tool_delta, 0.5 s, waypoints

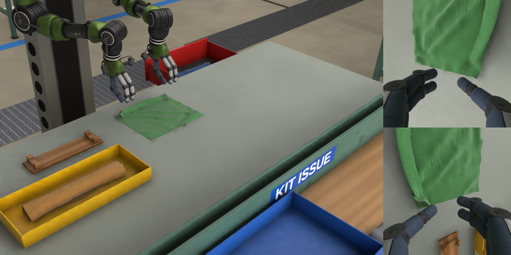R -223 833 1472, 32 89 -32, 63 -45 -63, 32, tips 0 -25 145, 12 24 146, -12 24 147. L -76 833 1618, 32 89 -32, -63 45 64, 32, tips 0 25 145, 12 -24 147, -12 -24 147. Base. Camera 1724, 1 54 84, 100 -2 0

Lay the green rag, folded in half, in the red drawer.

R498513559532498503500t500500500i500501500m500500500 L500480562469501503501t500500500i500500500m500500500
